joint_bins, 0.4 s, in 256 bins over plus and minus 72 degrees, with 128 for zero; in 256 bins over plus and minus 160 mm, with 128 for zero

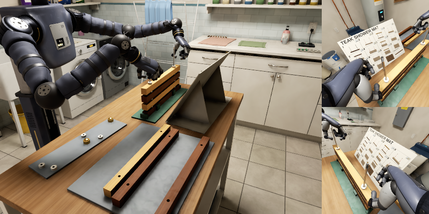R joints 49 34 -40 105 55 -76 42, 573 -94 197, -9 38 -92, 97 23 0, 19, tips 17 23 106, 17 70 107, 6 43 74, -10 41 66, -21 39 59. L joints 68 35 -47 56 92 -77 -20, 666 234 197, -23 -31 -92, -80 60 0, 18, tips 16 -23 106, 17 -71 108, 7 -43 74, -10 -40 66, -21 -40 59. Torso joints 755. Base. Camera 785 -1032 550, -15 88 -46, 99 17 -1

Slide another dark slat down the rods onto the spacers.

129 129 129 128 129 127 127 51 128 128 128 128 128 128 128 128 128 128 128 128 128 128 128 130 127 128 125 128 127 127 50 128 128 128 128 128 128 128 128 128 128 128 128 128 128 128 128 128 128 128
